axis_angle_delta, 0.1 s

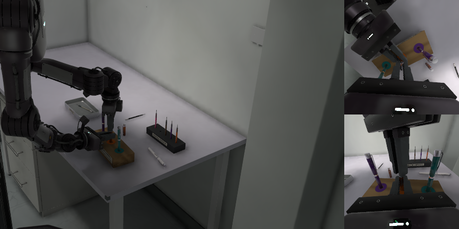R 349 96 75, 84 50 -21, 51 -86 0, 10. L 348 95 112, 0 0 -100, 25 97 0, 9. Base. Camera 204 -1387 998, 22 85 -48, 97 -22 6

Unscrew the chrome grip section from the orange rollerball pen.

right position: 0.0 0.0 0.0; rotation: 0.35 0.19 0.92 0.1; gripper: 0.0
left position: 0.0 -0.1 -0.1; rotation: 0.00 0.00 1.00 15.5; gripper: 0.0
base: 0.0 0.0 0.0
